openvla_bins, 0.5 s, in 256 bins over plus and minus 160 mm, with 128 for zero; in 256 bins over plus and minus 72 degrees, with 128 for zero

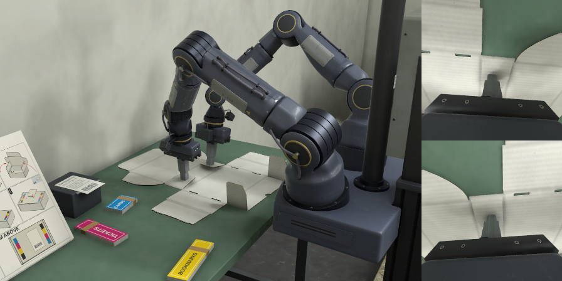R -1 68 1779, -9 97 24, 82 20 -53, 0. L -82 110 1666, 6 89 44, -83 -20 52, 0. Base. Camera 1483, 1 -94 -34

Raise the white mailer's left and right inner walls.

156 84 154 138 131 121 0 101 111 79 118 125 135 0 128 128 128
